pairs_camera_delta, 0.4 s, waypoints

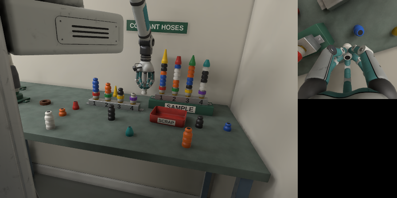R -26 -75 1045, -5 94 34, -4 -34 94, 17, tips 0 -15 146, 16 -5 146, 10 14 146, -10 14 146, -16 -6 146. Base. Camera 1231, 6 -94 -33

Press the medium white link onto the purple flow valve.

position x=-34 y=-21 z=-105 rotation rx=+0.0 ry=-7.6 rz=-2.8 grip=+21 thumb thumb_x=+0 thumb_y=+35 thumb_z=-30 index index_x=-44 index_y=+14 index_z=-47 middle middle_x=-29 middle_y=-39 middle_z=-49 ring ring_x=+28 ring_y=-39 ring_z=-48 little little_x=+43 little_y=+14 little_z=-45 | base forward=+0 left=+0 turn_left=+0.0
